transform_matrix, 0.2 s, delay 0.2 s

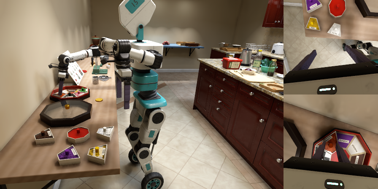R 650 -137 56, 21 -1 -98, -5 -100 0, 45. L 330 500 221, 0 0 -100, 0 -100 0, 128. Base. Camera 545 1302 587, -34 -86 -37, -94 35 4
right matrix: 0.976 -0.047 0.211 0.650 -0.046 -0.999 -0.008 -0.137 0.211 -0.002 -0.977 0.056; gripper: 0.045
left matrix: 1.000 0.000 0.000 0.330 0.000 -1.000 0.000 0.500 0.000 0.000 -1.000 0.221; gripper: 0.128
base: 0.000 0.000 0.000

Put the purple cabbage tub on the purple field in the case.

right matrix: 0.976 -0.047 0.213 0.649 -0.047 -0.999 -0.008 -0.137 0.213 -0.002 -0.977 0.066
